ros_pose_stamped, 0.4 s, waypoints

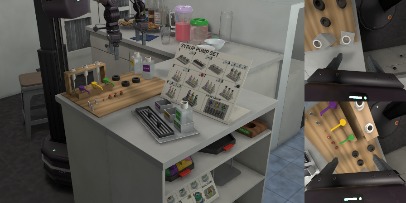R 431 -235 192, 0 0 -100, -59 80 1, 110. L 477 51 189, 0 1 -100, -69 72 1, 80. Base. Camera 1204 -1899 783, -29 85 -43, 95 31 -1
right_pose: {position: {x: 0.4306, y: -0.2348, z: 0.1923}, orientation: {x: 0.313, y: -0.950, z: -0.002, w: 0.001}}
right_gripper: {position: 0.1100}
left_pose: {position: {x: 0.4767, y: 0.0508, z: 0.1890}, orientation: {x: -0.372, y: 0.928, z: 0.004, w: 0.000}}
left_gripper: {position: 0.0801}
base: {forward: 0.0000, left: 0.0000, turn_left: 0.000}

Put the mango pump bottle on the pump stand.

right_pose: {position: {x: 0.4357, y: -0.2425, z: 0.1673}, orientation: {x: 0.364, y: -0.932, z: 0.000, w: 0.001}}
left_pose: {position: {x: 0.4708, y: -0.0054, z: 0.1598}, orientation: {x: -0.321, y: 0.947, z: 0.000, w: 0.003}}
base: {forward: -0.0002, left: -0.0001, turn_left: 0.000}
